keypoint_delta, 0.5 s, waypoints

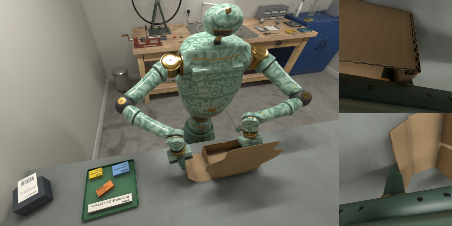R 49 763 363, 19 97 -17, 97 -16 18, 0. L 422 801 437, 13 86 -49, 98 -5 17, 11. Base. Camera 824, -2 72 70, 100 3 0

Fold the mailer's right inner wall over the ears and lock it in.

R572438512501499501501499501 L499507501501499497510499499 B500500500
